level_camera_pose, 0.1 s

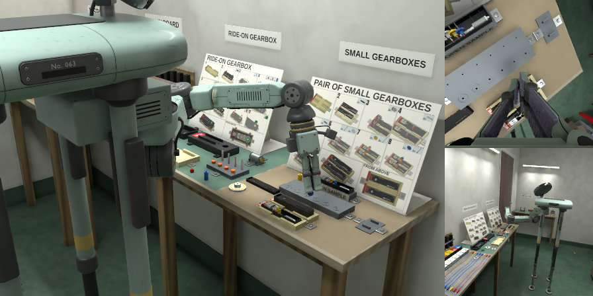R 235 553 1106, 18 96 -23, 9 -25 -96, 1. Base. Camera 628, 0 37 93, 100 1 0
R559638527518596477509475404001 B500500500

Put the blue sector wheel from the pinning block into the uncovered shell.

R552638522511598483480485403000
